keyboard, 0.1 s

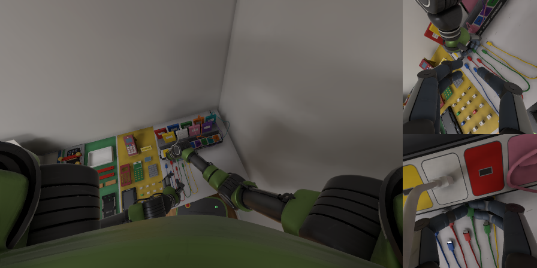R -158 948 320, 4 99 15, 98 -7 16, 5, tips 0 -12 128, 12 7 130, -12 14 130. L -142 788 156, -9 63 77, 69 60 -41, 26, tips 0 22 145, 12 -21 147, -12 -21 147. Base. Head 3 62. Camera 953, 0 88 47, 100 0 0

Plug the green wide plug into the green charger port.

R> r1 s1 x2
